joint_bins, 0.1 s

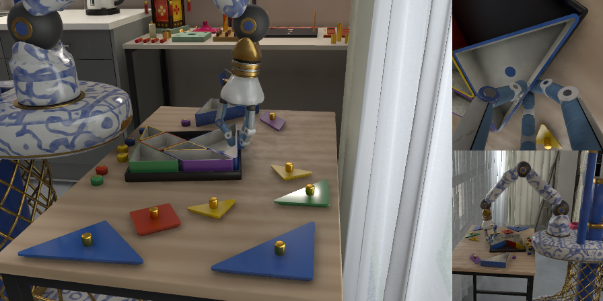R joints -2 41 -2 101 -1 46 -10, 505 -7 38, -13 -3 -99, 98 18 -13, 7, tips 0 -9 147, 10 8 147, -10 8 147. Torso joints 487. Base. Camera 679 -902 409, -20 90 -40, 98 20 -3

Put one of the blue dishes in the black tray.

128 128 128 128 128 128 128 19 128 128 128 129 129 128 127 129 128 128 128 128 128
